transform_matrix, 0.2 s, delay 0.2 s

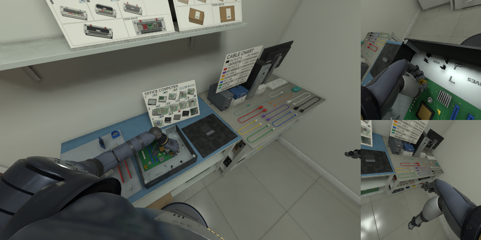R 409 -408 434, 0 0 -100, 100 0 0, 96, tips 15 -12 123, 21 106 124, 4 106 125, -13 107 122, -28 104 102. L 420 210 43, -4 13 -99, -29 95 14, 9, tips 18 -34 123, 23 -58 124, 5 -59 124, -9 -40 62, -21 -39 55. Base. Camera 122 31 787, 60 24 -76, 37 -93 0
right matrix: 0.000 1.000 0.001 0.409 1.000 0.000 -0.002 -0.408 -0.002 0.001 -1.000 0.434; gripper: 0.096; thumb: 0.015 -0.012 0.123; index: 0.021 0.106 0.124; middle: 0.004 0.106 0.125; ring: -0.013 0.107 0.122; little: -0.028 0.104 0.102
left matrix: -0.956 -0.290 -0.036 0.420 -0.292 0.947 0.133 0.210 -0.005 0.137 -0.991 0.043; gripper: 0.009; thumb: 0.018 -0.034 0.123; index: 0.023 -0.058 0.124; middle: 0.005 -0.059 0.124; ring: -0.009 -0.040 0.062; little: -0.021 -0.039 0.055
base: 0.000 0.000 0.000

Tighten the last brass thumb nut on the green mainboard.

right matrix: 0.000 1.000 0.000 0.409 1.000 0.000 0.000 -0.410 0.000 0.000 -1.000 0.434
left matrix: -0.779 0.622 0.079 0.421 0.627 0.774 0.094 0.209 -0.003 0.123 -0.992 0.044; gripper: 0.000; thumb: 0.016 -0.062 0.110; index: 0.022 -0.048 0.120; middle: 0.005 -0.048 0.119; ring: -0.010 -0.041 0.057; little: -0.021 -0.040 0.053
